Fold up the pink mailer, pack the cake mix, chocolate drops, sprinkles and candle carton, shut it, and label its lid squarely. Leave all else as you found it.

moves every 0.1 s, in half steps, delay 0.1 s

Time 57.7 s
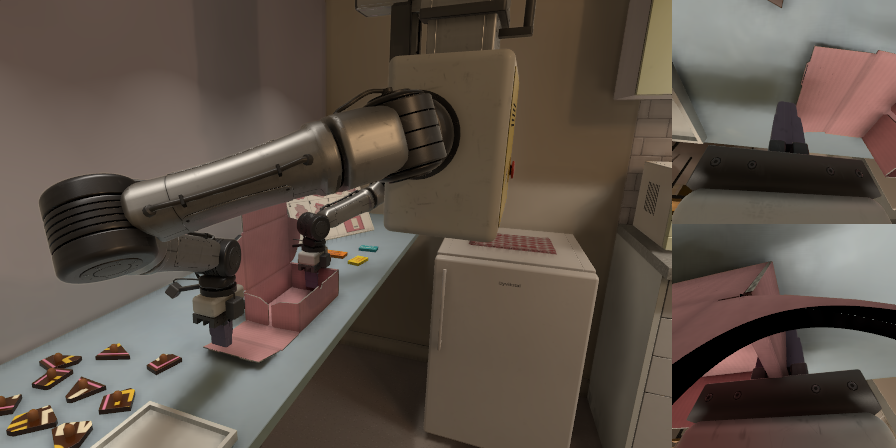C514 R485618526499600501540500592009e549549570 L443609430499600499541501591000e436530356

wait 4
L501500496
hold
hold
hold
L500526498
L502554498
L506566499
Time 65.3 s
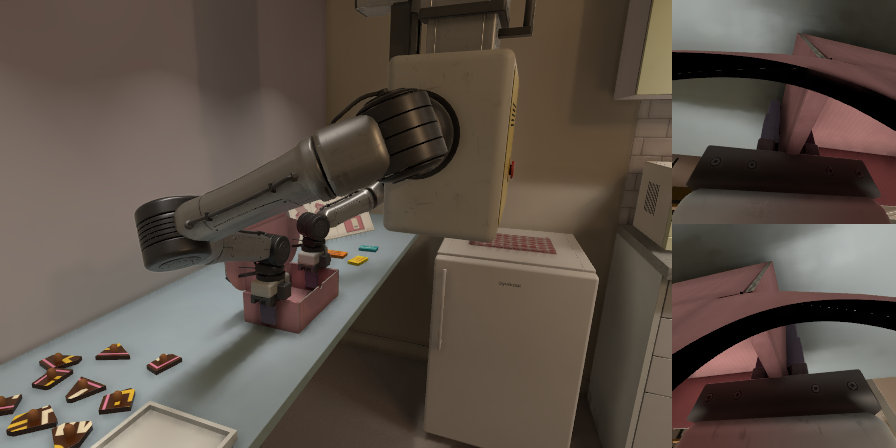C514 R485618526499600501540499592009e549549570 L462618472499600499540501592013e438544400

R504504499 L502516498
R502500498
R502496498
R502486500500500500500
R502456500
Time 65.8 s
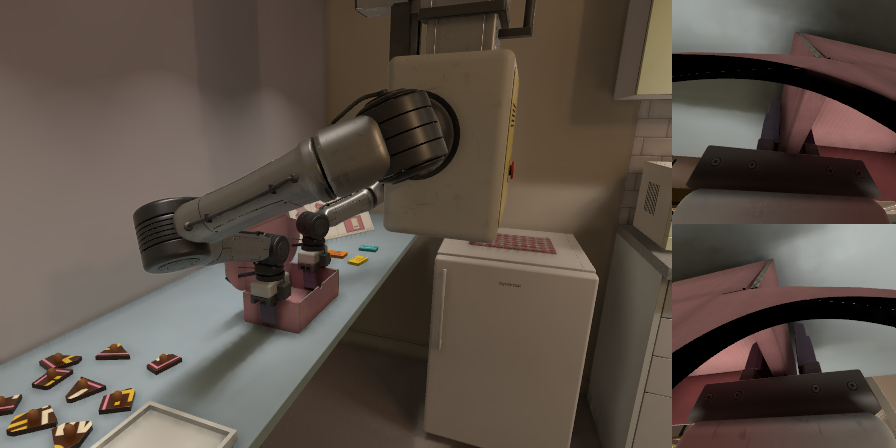C514 R485617526500600500541500591026e549548571 L462618472500600501540499592013e437544399

R502426502500500500540e501462518
R504408511500500500540
R510406524500498500540
R521430556500494498540
R531456587500492498540
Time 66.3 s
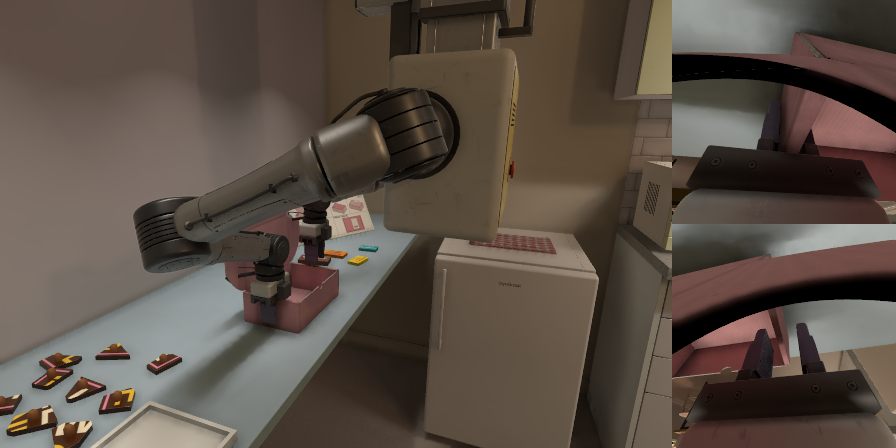C514 R487595532500600500539500592041e554536577 L462618472500600501540499592013e438544399

R535474602500492500533
R530482605500490500500
R518498607500488500500
R506514607500488500500
R490534602500490500500e508494501
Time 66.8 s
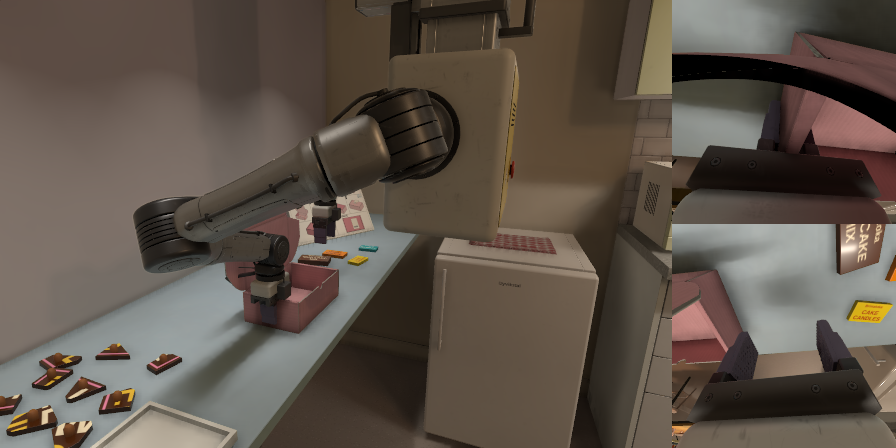C514 R493592560500600500529500596074e570528581 L462618472500600501540499592013e437544399

R477548595500490500500e484508497
R468558590500490500500e467518494
R465564583502490500500
R466558575502492500500
R472552564502494500500
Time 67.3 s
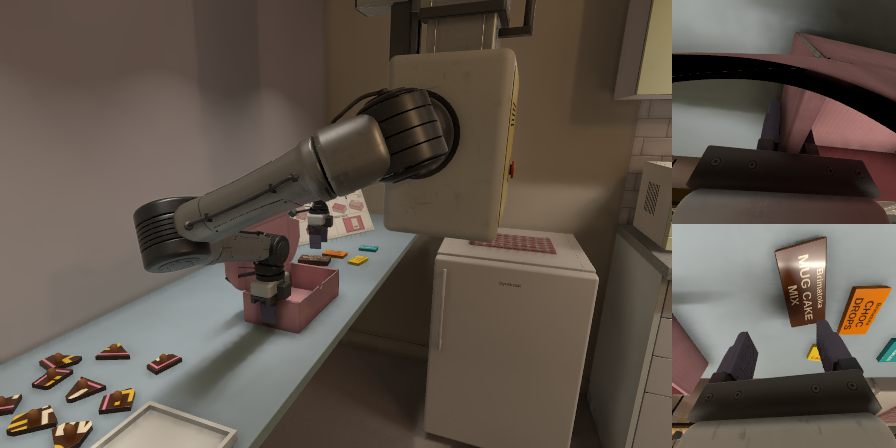C514 R485606584500600500521500598074e562532580 L462618472500600501540499592013e438544399

R483532538502496500500
R494512511
hold
hold
hold
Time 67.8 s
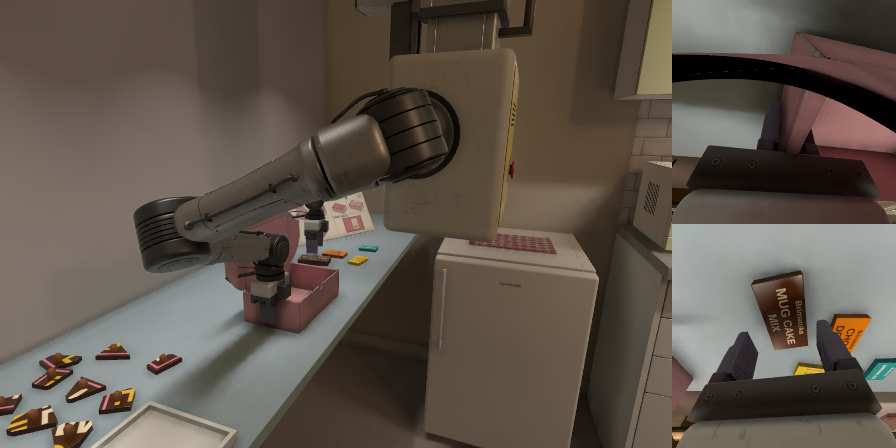C514 R483610589500600500519500598074e559534579 L462618472500600501540499592013e438544399

hold
R498502500
hold
hold
hold
R495524503 L500510498500502500513
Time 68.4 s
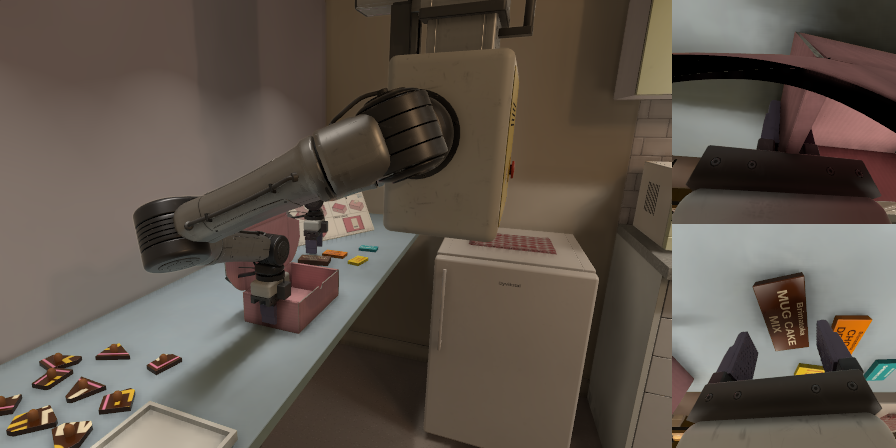C514 R483610589500600500519500598074e558534579 L462618472500600501540499592013e438544399

R490548508 L498502498
R491558505 L498496498
R496552501500500500480 L498486500498500500500
R500532500 L500456500
R502506498 L498426498e481454495
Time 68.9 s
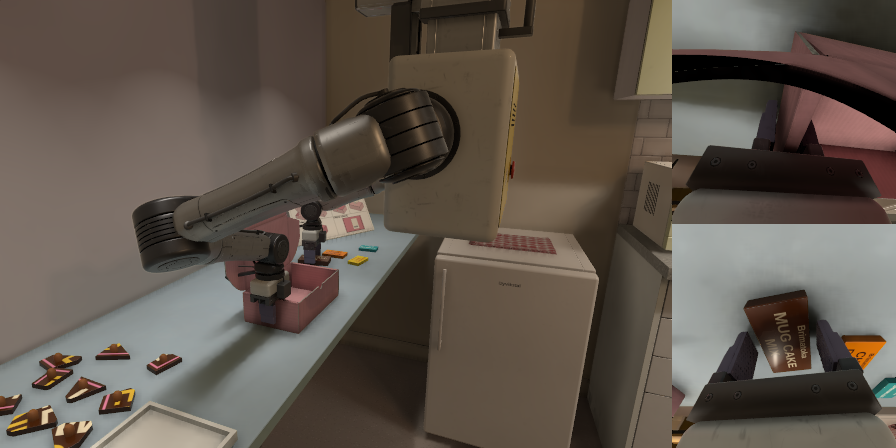C514 R481622590500600500519500598074e553541575 L462616472500600500540500591026e436541399

R501466496 L496406497
R505434485 L494396491500500502500
R518430456500504500500e537460521 L486400473503500505500
R531444426498506500500 L474412453505500509500
R537454407498506500500 L463434431504500511500
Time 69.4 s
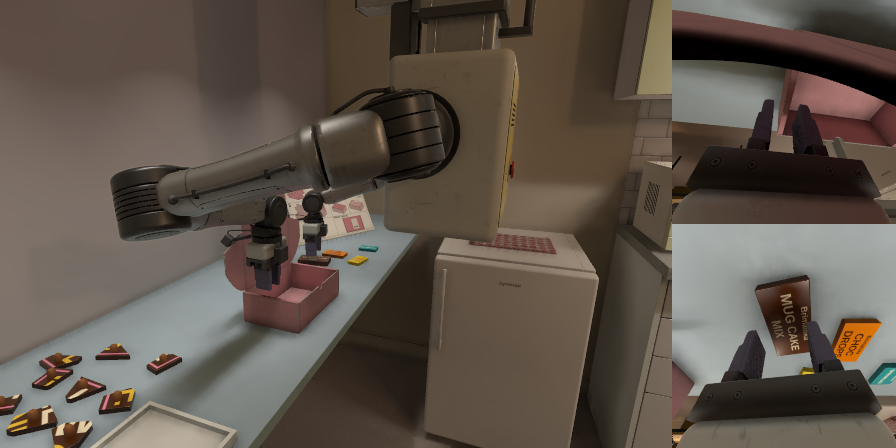C514 R484610583500600501521499598054e561533579 L460590468497600502540499591026e430526390

R539458405500506498500 L455454419504500511500e492456407
R539462405500506498500 L456468417504500511500e499462404
R537462403498506500500 L462476428503500509500
R539462403498506500500 L479488458501500504500
R537462403498506500500 L492496486
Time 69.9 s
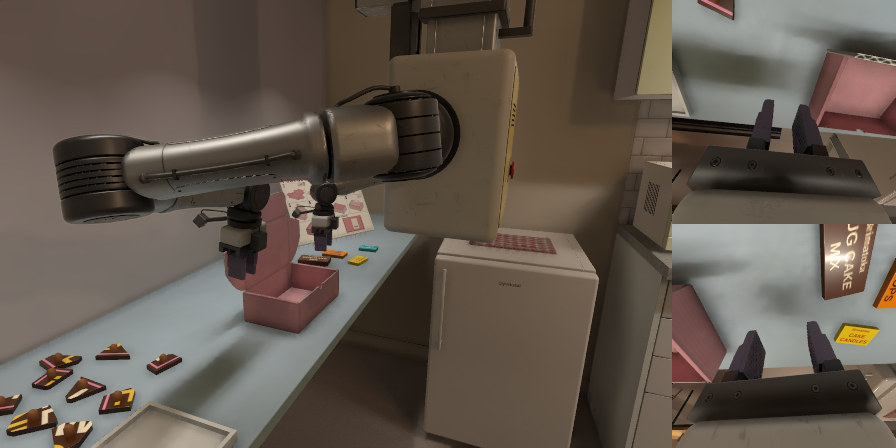C514 R494598558500600501526499597054e569530581 L449579448488599506540499591026e430518368

R526466399498506498500
R512472397498506498500e465512494
R490484393500506500500e439520489
R472496396500506500500e418536480
R454506401498506500500
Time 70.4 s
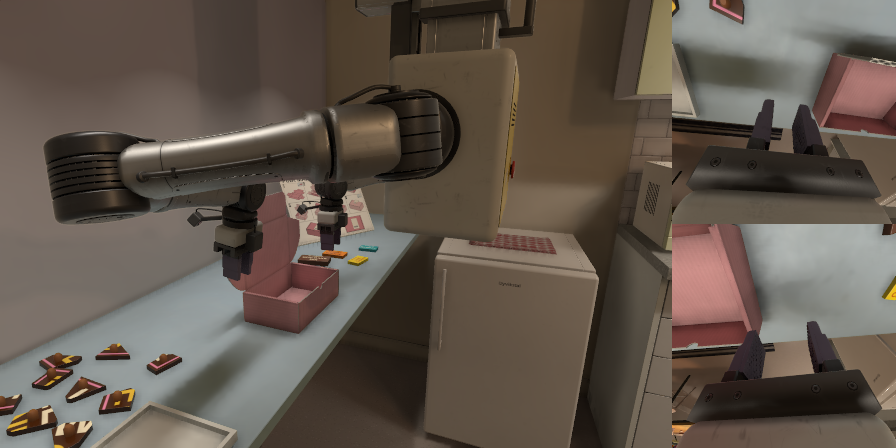C514 R496591530500600501532499595054e558534579 L449579448488599506541499591026e430518368

R444512405498506500500
R439516410500506500500
R437518410500506500500
R439518410500506500500
R438518412500506500500e414528436
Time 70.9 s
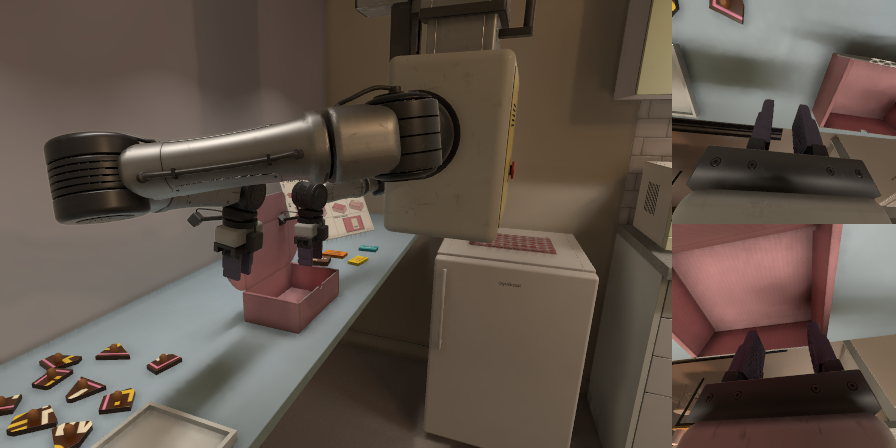C514 R481595505500600500537499593054e532547565 L449579448488599506540500591026e430518368

R443516419e424520438
R451512433500504502500e439518445
R472508461
R492502486
hold
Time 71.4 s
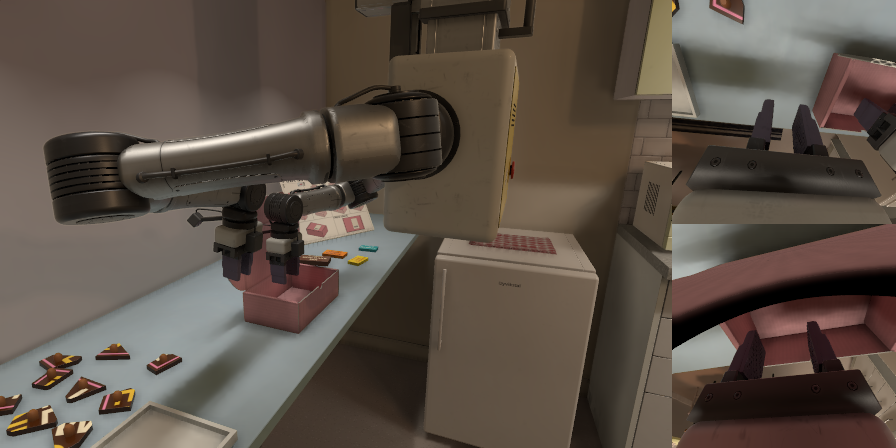C514 R469598488500600501541499591054e518550553 L449579447488599506540500591026e430518368

hold
hold
hold
R500500502
R499500504
L500502502
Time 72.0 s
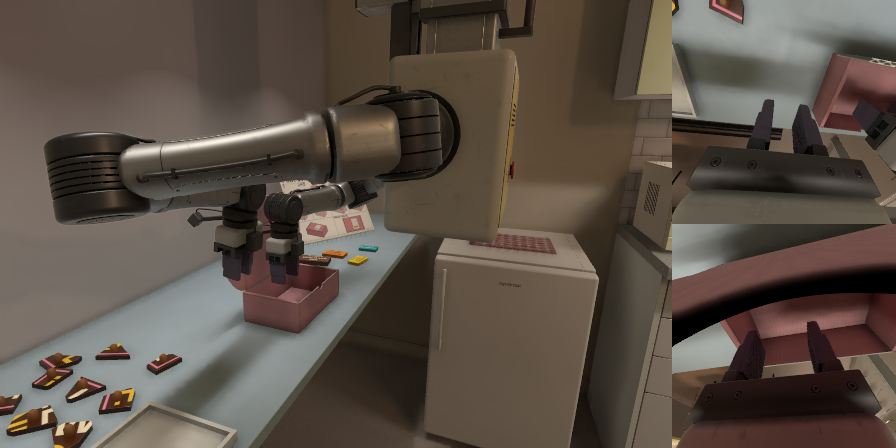C514 R469598489500600500540500591054e519550554 L449579448488599506541499591026e430518368

hold
L500500500
hold
R512500514500500500520
R531498542500498500500
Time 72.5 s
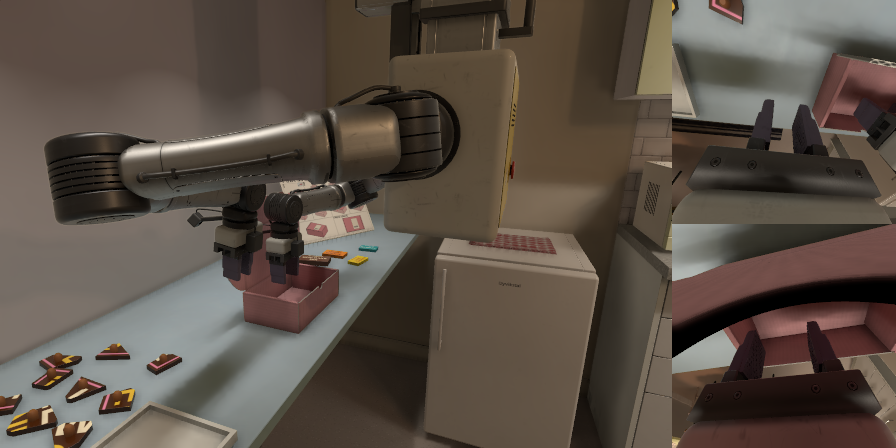C514 R470598490500600500540500591054e520550555 L449579448488599506540500591026e430518369

R551498568500496500500
R560498584500494498500
R564498586500494498500
R564498588500494500500e593464561
R564500588500494500500e596458555
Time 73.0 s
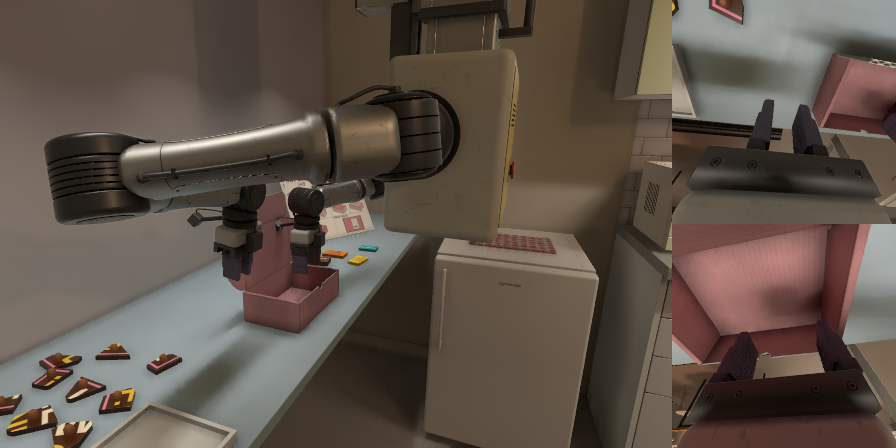C514 R486597511500600500536500593074e541544570 L449579448488599506541499591026e430518368

R564498588500494500500
R557500591500494500500
R544504597500494500500
R525510602500492498500
R506516605500492498500
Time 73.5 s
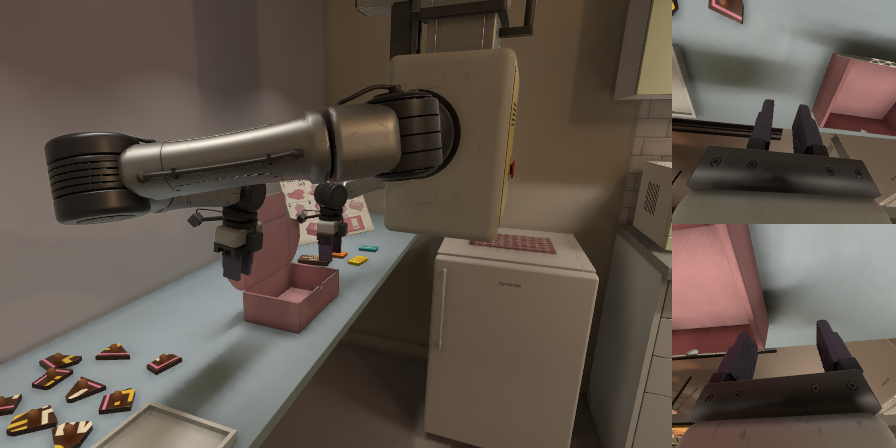C514 R499598537500600500530500595074e566533580 L449579448488599506541499591026e430518369

R486520603500494500500
R472524603500494500500
R464524599500494500500
R462524599500494500500
R462526599502494500500e474498499
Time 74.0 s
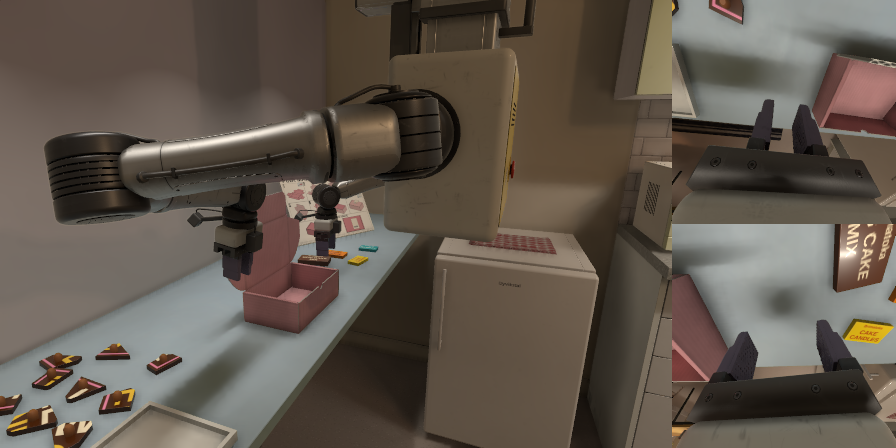C514 R492604565501600499524500597074e568532580 L449579448488599506540499591026e430518369

R461526597502494500500e466504496
R461522593
R465522583500496500500
R475516561
R487508528502498500500
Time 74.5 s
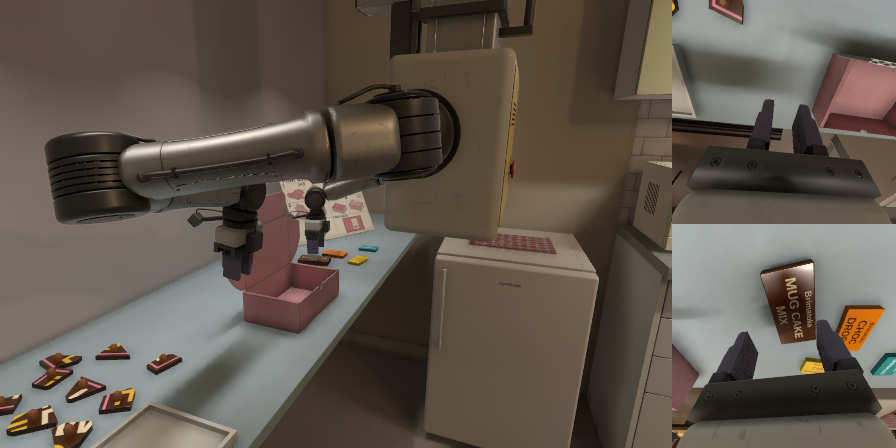C514 R483610588501600499520501598074e559534579 L449579448488599506540500591026e430518369

hold
hold
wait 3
R500500498
hold
hold
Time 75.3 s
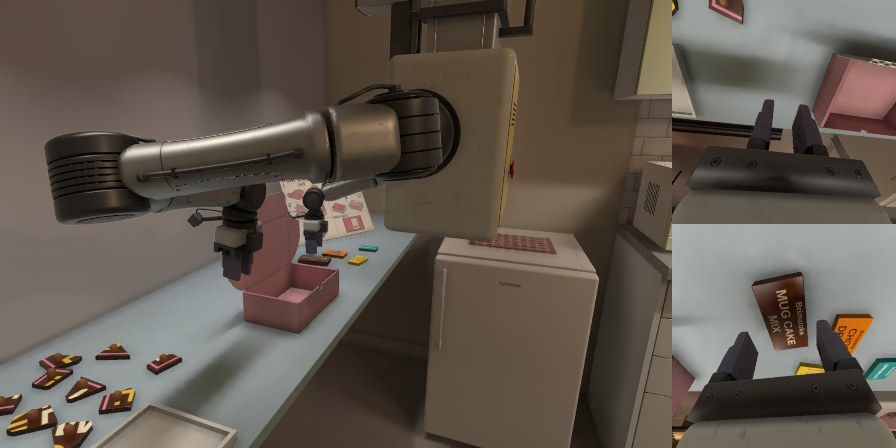C514 R483610588500600500520500598074e558534579 L449579448488599506541499591026e430518369

hold
R493524503
R487546506
R491556505
R498552502
R500532500
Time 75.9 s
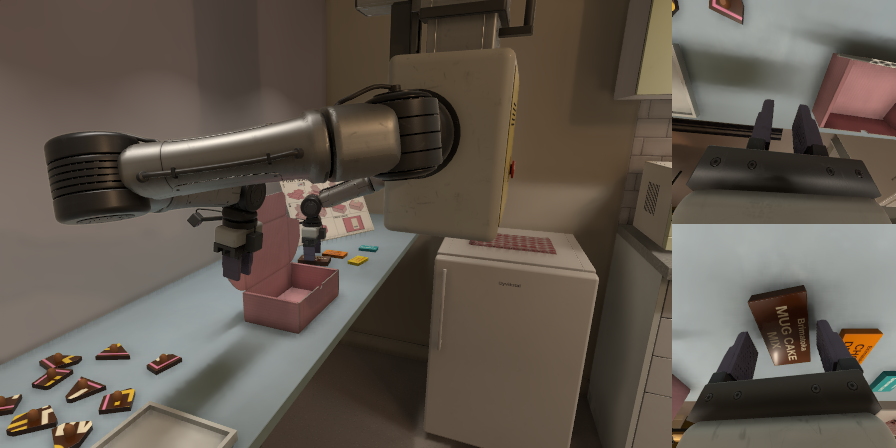C514 R481619589501600500520500598074e554540576 L449579448488599506540500591026e430518369

R500512500
hold
R500498500500500500480
hold
hold
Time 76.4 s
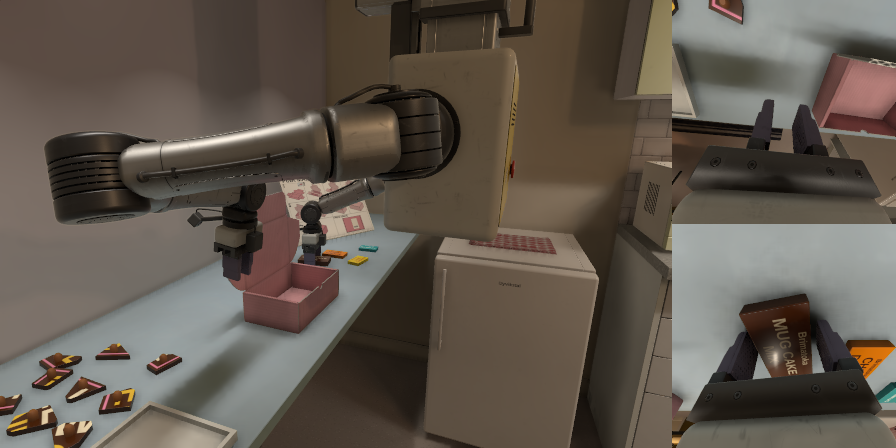C514 R481622589501600500520500598074e553540575 L449579448488599506541500591026e430518369

hold
hold
hold
R500496500
R503466494
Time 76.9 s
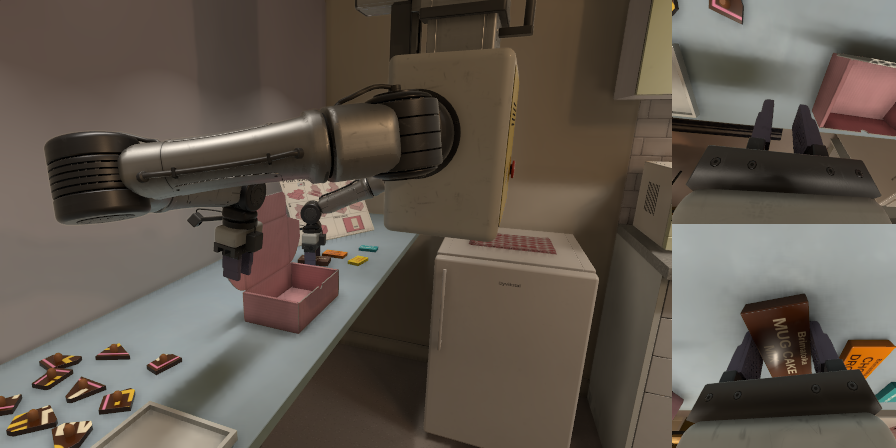C514 R481622589501600500520500598056e553540575 L449579448488599506540499591026e430518369

R507434485500500500497
R517428458500502502500e539458523
R529440428500506500500
R536452409500506500500
R537456407498506500500
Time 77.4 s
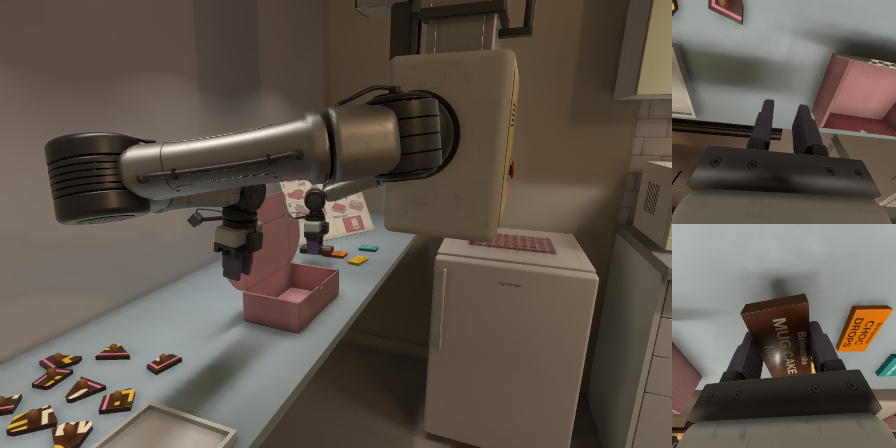C514 R486607578500600501522499597056e563532580 L449579448488599506541499591026e430518369

R539458407498506500500
R539460405498506500500
R537460403500506500500
R535460403500506498500
R526466399498506498500
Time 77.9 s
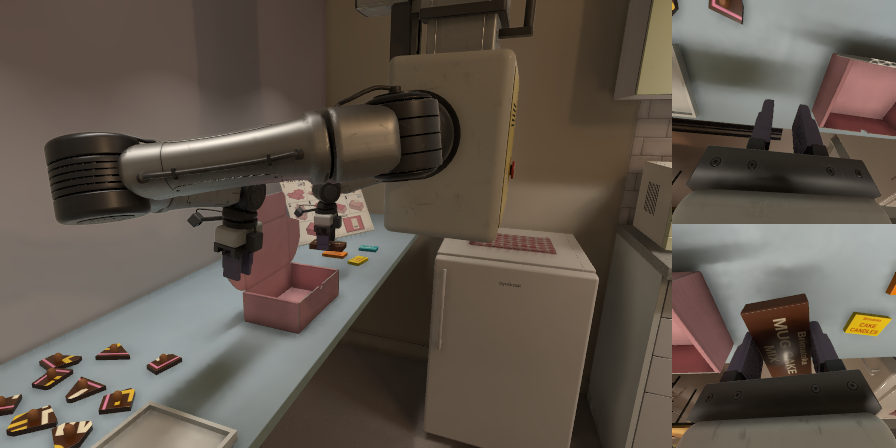C514 R496596552499600501528499596056e569529581 L449579448488599506541499591026e430518369

R510472394498506500500
R490484395498506500500e439524487
R471496397498506500500e418532480
R454506403500506500500e404540469
R444512405500506500500
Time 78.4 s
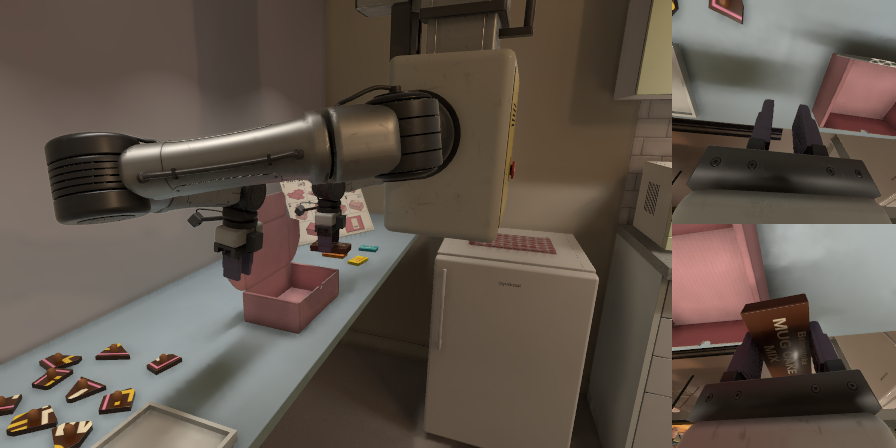C514 R494591525500600500533500594056e552536577 L449579448488599506540500591026e430518369

R439516408498506500500
R438516412498506500500
R438516412500504500500
R438516414500504500500
R443514419500506500500e422522438
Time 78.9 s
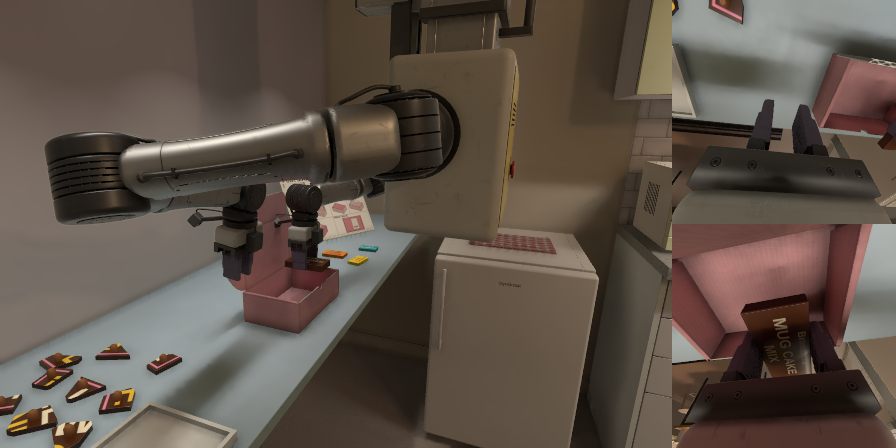C514 R477595500500600500538500593056e527548561 L449579448488599506540500591026e430518369

R453512431
R472506461500502502500
R490502486
hold
hold
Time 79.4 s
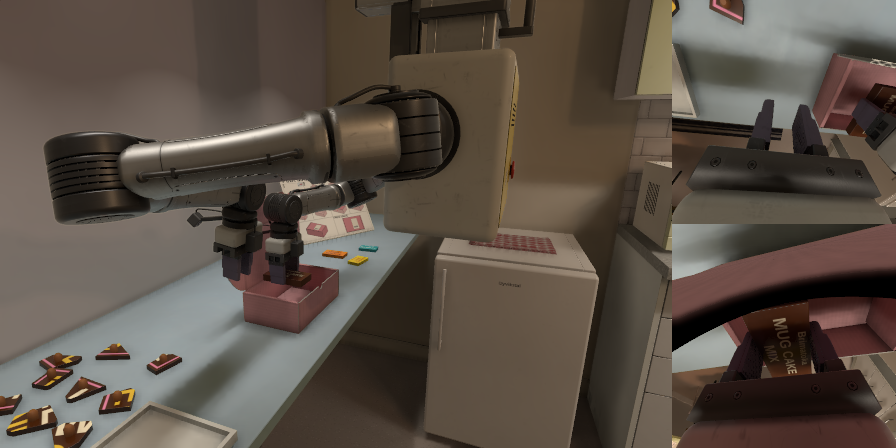C514 R469598488500600500541500591056e518550553 L449579448488599506541499591026e430518369

R502534502
R502572502
R502592500
R500588500500502500500
R500572502
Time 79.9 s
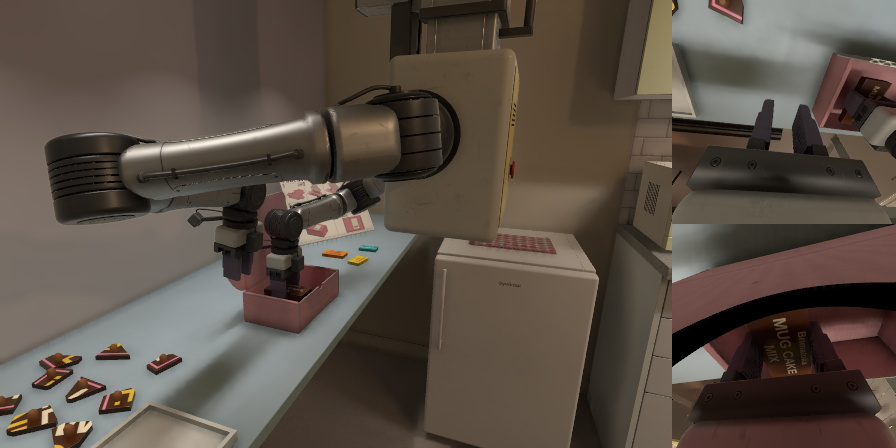C514 R469613489500600500541500591056e522557550 L449579448488599506540500591026e430518369

R502550500500500500513e504514490
R500524500
hold
hold
hold
